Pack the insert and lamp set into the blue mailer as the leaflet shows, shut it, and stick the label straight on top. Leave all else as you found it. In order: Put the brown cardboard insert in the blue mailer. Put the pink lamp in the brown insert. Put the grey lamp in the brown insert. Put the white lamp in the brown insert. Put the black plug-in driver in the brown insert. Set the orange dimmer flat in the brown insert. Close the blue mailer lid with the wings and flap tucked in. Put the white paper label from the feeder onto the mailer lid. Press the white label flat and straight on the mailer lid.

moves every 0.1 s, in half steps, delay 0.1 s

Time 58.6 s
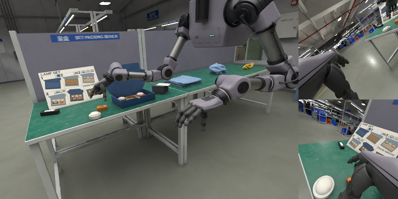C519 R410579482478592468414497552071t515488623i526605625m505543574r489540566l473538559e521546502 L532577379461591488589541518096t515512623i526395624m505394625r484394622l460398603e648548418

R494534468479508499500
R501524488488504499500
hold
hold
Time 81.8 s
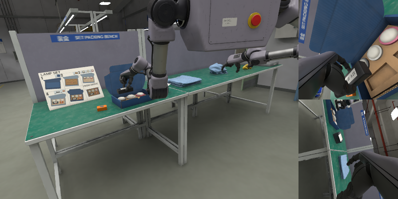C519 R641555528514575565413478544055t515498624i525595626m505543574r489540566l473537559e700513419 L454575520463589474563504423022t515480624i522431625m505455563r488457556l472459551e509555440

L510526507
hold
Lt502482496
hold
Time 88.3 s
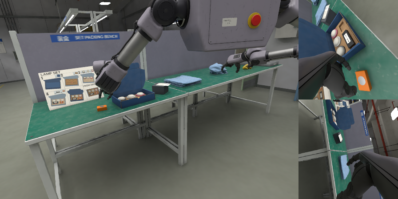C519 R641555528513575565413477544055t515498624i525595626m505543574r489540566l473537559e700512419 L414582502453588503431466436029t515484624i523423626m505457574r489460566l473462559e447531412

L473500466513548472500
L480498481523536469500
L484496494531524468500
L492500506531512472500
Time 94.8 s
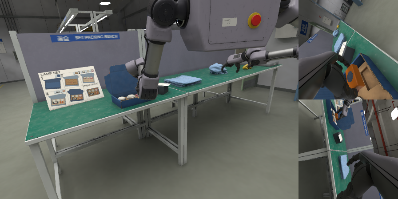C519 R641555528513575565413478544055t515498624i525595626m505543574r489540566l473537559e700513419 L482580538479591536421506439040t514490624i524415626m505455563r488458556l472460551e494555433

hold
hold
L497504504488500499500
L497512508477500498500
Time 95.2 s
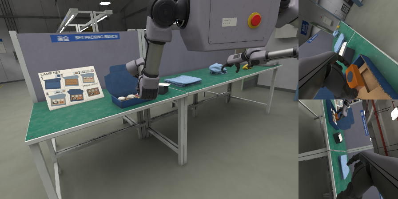C519 R641555527513575565413478544055t515498624i525595626m505543574r489540566l473537559e700512419 L482580538479592534421504439040t514490624i524415626m505455563r488458556l472460551e494555435

L497522512472500497500
L498532510472500497500
L499538503482500500500
L500540500
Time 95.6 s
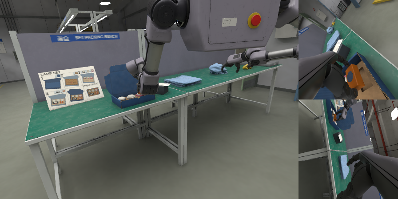C519 R641555528513575565413477544055t515498624i525595626m505543574r489540566l473537559e700513419 L481587539480596517421495439040t514490624i524415626m505455563r488458556l472460551e495551444

L499534498
L500524500
L500512504
L502506508t503486499r500499500
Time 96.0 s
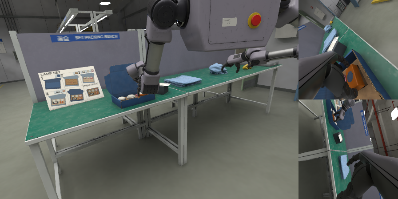C519 R641555528513575565413477544055t515498624i525595626m505543574r489540566l473537559e700512419 L481592539480597517421494439040t514490624i524415626m505455563r488458556l472460551e495552444

L504500509
L503498507
L501500502502500499500
L499504498506500499500
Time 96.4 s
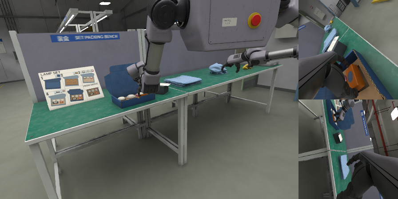C519 R641555528513575565413477544055t515498624i525595626m505543574r489540566l473537559e700512419 L481592541480596517421495439040t516491624i524415626m505455563r488457556l472460551e496551445

L499508494513500500500
L500510491520500500500
L499514489522500499500
L498512492522500499500
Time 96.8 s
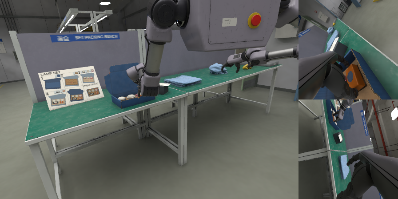C519 R641555528513575565413477544055t515498624i525595626m505543574r489540566l473537559e700512419 L481594539481594529421502439040t516491624i524415626m505455563r488457556l472460551e495554437

hold
L499502498504500500500
hold
hold
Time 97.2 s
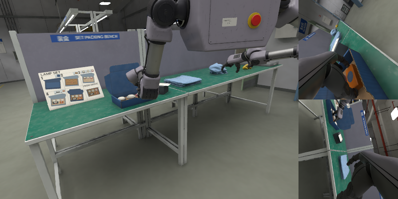C519 R641555528513575565413477544055t515498624i525595626m505543574r489540566l473537559e700512419 L481595539481592534421506439040t516491624i524415626m505455563r488457556l472460551e494555434

R495492504499510512500t501503500i500498500 Lt501489499i499510499
R493486510497522526500t500506500i499494500 Lt500496500i500503500
R492482517495530536500t500509500i499491500 L500492500t500501500i500499500
R497482521492534539500t500510500i499490500 L500486500
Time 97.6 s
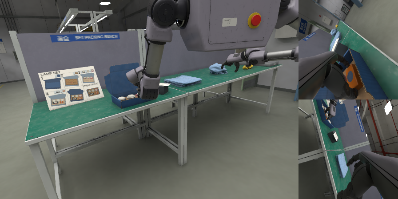C519 R640553529510578562424466555047t515504624i524589626m505543574r489540566l473537559e696520417 L481594539481592534421506439042t515491624i524414626m505455563r488457556l472460551e494555434

R501484526492538544500t500511500i499490500 L501480502t500501500
R505490529489542547500t500511500i499490500 L500476500t500501500i500499500
R506496532488542545500t500502500i500497500 L500472500t500503500i500497500
R506498537486540546500t501511499i499488498m500500498r500500498l500500499 L498470501t500506500i500495500m500501503r500501503l500501502
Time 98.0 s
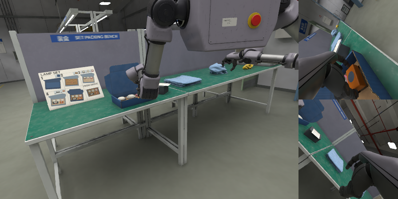C519 R641551535500584554458451576029t515516624i523577626m505543574r489540566l473537559e685534418 L481590539481592534421506439044t515493624i524412626m505455563r488457556l472460551e494555434

R506502537486540546500t500498500i500498500m500501500r500499500l500500501 L498470501m500501506r500503506l501502505
R509506538484540547500t500501500i500498500r500500501l500500501 L500472500m500500506r500503507l501502505
R505512540484538547500t500502500i500498500m500500501r500500501 L499478498m500500506r500501506l500501505
R503514540484538547500t501514498i499487498m500500498r500501498l500500498 L500482500m500500505r500500504l500500504
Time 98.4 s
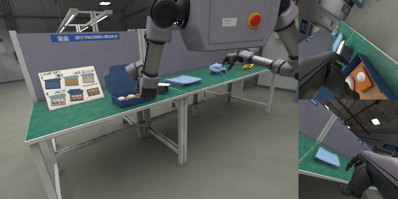C519 R641552543483587546499453588025t515518624i523573625m505544574r489540566l473537560e673544424 L481584539481592534421506439051t515499624i525409626m505456570r489460563l473463556e493555435

R501514539484538545500t500501500i500501500m500500501r500500499l500500499 Lm500501504
R499516540482538546500m500500501r500500501l500500501
R496520544480538547500l500500501 Lr500500501
R490520544480536547500r500500501 Lm500500501
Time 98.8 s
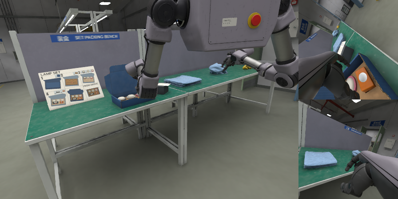C519 R641556552465584542538471588023t515520624i523573625m505544574r489540566l473537560e661551434 L481583539481592534421506439051t515499624i525408626m505457573r489460566l473462559e493555435

R485520543481536544500
R483522543478536543500
R478522543476536544500
R472520544475536545500
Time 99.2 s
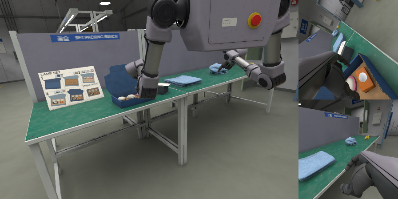C519 R636560561449575541564502577024t515519624i523573625m505544574r489540566l473537560e648554446 L481583539481592534421506439051t515499624i525408626m505457574r489460566l473462559e493555435

R467520542474536543500
R462520542472536544500
R457516540470536540500
R452514538468536539500
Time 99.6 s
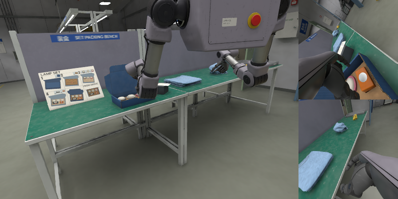C519 R628564570437565542575538554024t515519624i523573625m505544574r489540566l473537560e636553459 L481583539481592534421506439051t515499624i525408626m505457574r489460566l473462559e493555435

R444512537467536538500
R439510535464534537500
R435506531461534534500
R430502526459536530500
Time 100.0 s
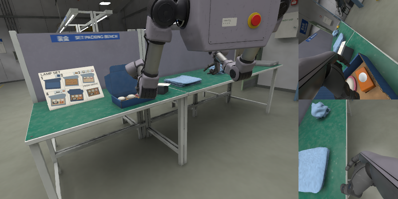C519 R615565578431557543570569520024t515519624i523573625m505544574r489540566l473537560e624546473 L481583539481592534421506439051t515499624i525408626m505457574r489460566l473462559e493555435

R423498520457536527500
R418492514454536524500
R419484507450534517500
R416478500448532511500
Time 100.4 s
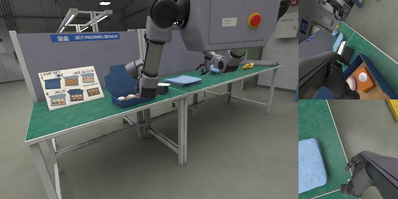C519 R596564581433561542554579472024t515519624i523573625m505544574r489540566l473537560e612535486 L481583539481592534421506439051t515499624i525408626m505457574r489460566l473462559e493555435

R418472490447530505500
R425470482449528500500
R441474481458520495500
R457482483469512495500
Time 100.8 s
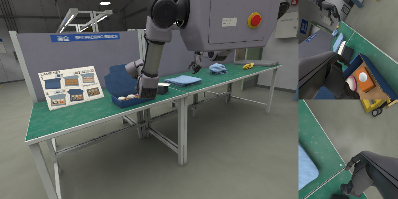C519 R583559578439572532547566441024t515519624i523573625m505544574r489540566l473537560e601518496 L481583539481592534421506439051t515499624i525408626m505457574r489460566l473462559e493555435

R480492490485504496500
R493496494
hold
hold
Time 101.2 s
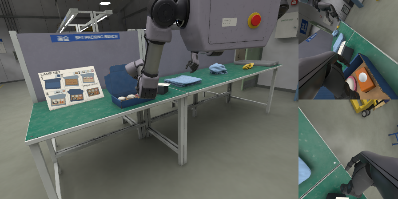C519 R580558576441575528547561436024t515519624i523573625m505544574r489540566l473537560e599514498 L481583539481592534421506439051t515499624i525408626m505457574r489460566l473462559e493555435

L500498500
R501492502e501490502 L500490500e500490500
R500476500e501474502 L500476500e500476500
R499458503e501460502 L501460502e500462500
R498450501e501456502 L499450503e498458501
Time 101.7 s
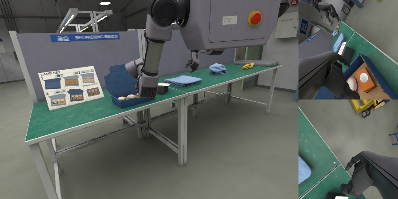C519 R580553576440575528547561436024t515519624i523573625m505544574r489540566l473537560e599510498 L481578539481592534421506439051t515499624i525408626m505457574r489460566l473462559e493550435

R500448500e501456502 L500448500e498458501
R502456499e500458500 L500454500e498458501
R502460499e500458500 L500460500e500458500
R500460500e500458500 L500460500e500458500
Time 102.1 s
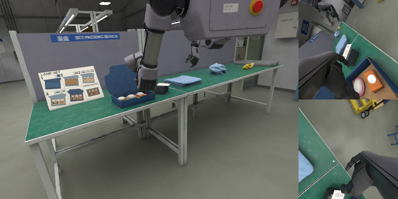C519 R580544576440575528547561436024t515519624i523573625m505544574r489540566l473537560e599501498 L481569539481592534421506439051t515499624i525408626m505457574r489460566l473462559e493541435

R500458500e500458500 L500458500e500458500
R500464500e500458500 L500464500e501458497
R500478500e502466499 L500478500e501466497
hold
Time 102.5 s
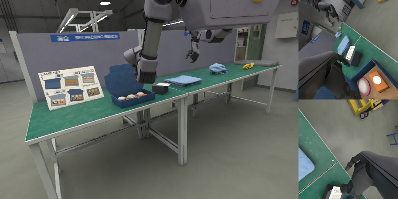C519 R580536576440575528547561436024t515519624i523573625m505544574r489540566l473537560e599492498 L481561539481592534421506439051t515499624i525408626m505457574r489460566l473462559e493532435

hold
hold
R500498500
hold
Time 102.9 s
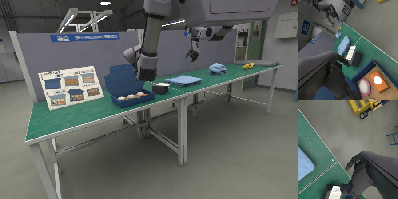C519 R580536576440575528547561436024t515519624i523573625m505544574r489540566l473537560e599492498 L481560539481592534421506439051t515499624i525408626m505457574r489460566l473462559e493532435

B501501504
B505505515
B509509530
B513514546
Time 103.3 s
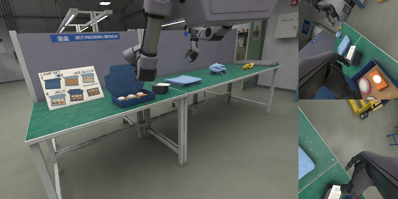C519 R575536577440575526549561437024t515519624i523573625m505544574r489540566l473537560e593492501 L477561537480592534423506437051t515499624i525408626m505457574r489460566l473462559e490532433

B516517557
B518520567
B519521571
B520522573
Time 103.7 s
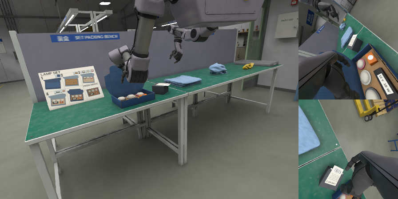C519 R536535581436575516559561447024t515519624i523573625m505544574r489540566l473537560e566492509 L447560525474592530435506425051t515499624i525408626m505457574r489460566l473462559e477532424

B519521570
B517518561
B514514550
B510510536
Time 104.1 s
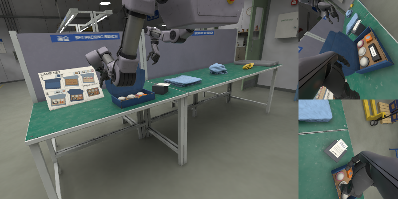C519 R488535577434575502569561460024t515519624i523573625m505544574r489540566l473537560e538492513 L413560503469592524452506412051t515499624i525408626m505457574r489460566l473462559e466532412

B505506520
hold
hold
hold
